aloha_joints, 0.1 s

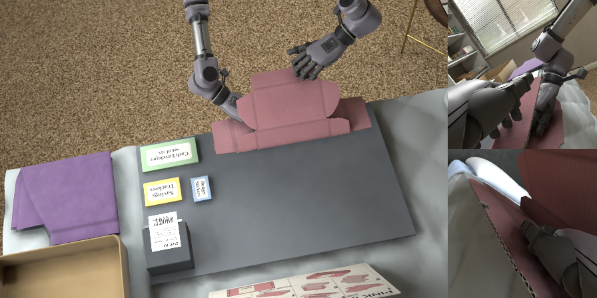R joints -22 -6 88 65 -48 -96, 270 -53 663, 22 33 -92, 55 74 40, 30, tips 55 104 74, 30 143 97, 5 154 101, -20 145 97, -44 122 86. L joints -36 2 128 55 -74 -68, 209 109 822, 2 -33 -94, -43 85 -31, 0, tips 64 -96 80, 24 -80 105, 5 -84 111, -14 -79 106, -33 -68 91. Torso joints 595. Base. Camera 1211 -135 2216, -49 -2 -87, 12 99 -9
[-0.633, 0.041, 2.237, 0.961, -1.289, -1.180, 0.00, 0.064, -0.096, 0.080, 0.024, -0.080, 0.105, 0.005, -0.084, 0.111, -0.014, -0.079, 0.106, -0.033, -0.068, 0.091, -0.392, -0.104, 1.538, 1.136, -0.840, -1.680, 0.31, 0.055, 0.104, 0.074, 0.030, 0.143, 0.097, 0.005, 0.154, 0.101, -0.020, 0.145, 0.097, -0.044, 0.122, 0.086, 0.595, 0.000, 0.000, 0.000]

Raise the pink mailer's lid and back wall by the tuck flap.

[-0.648, 0.047, 2.209, 0.987, -1.272, -1.235, 0.00, 0.064, -0.096, 0.080, 0.024, -0.080, 0.105, 0.005, -0.084, 0.111, -0.014, -0.079, 0.106, -0.033, -0.069, 0.091, -0.384, -0.124, 1.526, 1.035, -0.837, -1.612, 0.16, 0.055, 0.104, 0.074, 0.029, 0.136, 0.105, 0.005, 0.143, 0.112, -0.019, 0.137, 0.105, -0.044, 0.121, 0.087, 0.594, 0.000, 0.000, 0.000]
